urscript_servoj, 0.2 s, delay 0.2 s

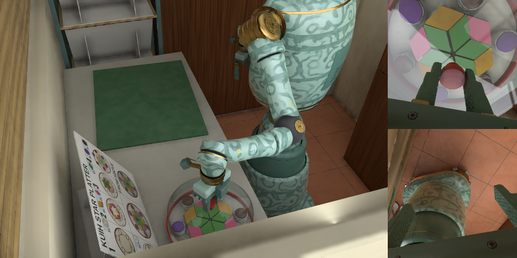R joints 32 44 -70 119 71 -103 101, 293 -175 -7, 0 1 -100, 0 -100 -1, 110. L joints -40 22 84 97 99 -133 -23, -38 650 109, 0 0 -100, -14 -99 0, 31. Torso joints 377. Base. Camera -380 1249 1034, 41 -61 -67, -83 -56 0
servoj([0.5537, 0.7602, -1.2256, 2.0697, 1.2457, -1.8008, 1.7601]) # right
rq_move(0) # right
servoj([-0.7002, 0.3854, 1.4585, 1.6993, 1.7289, -2.3274, -0.3929]) # left
rq_move(183) # left
set_torso([0.377])
set_base([0.000, 0.000, 0.0000])

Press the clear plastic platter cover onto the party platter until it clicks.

servoj([-0.6290, 0.2906, 1.4899, 1.7838, 1.5709, -2.2428, -0.5050]) # left
rq_move(255) # left
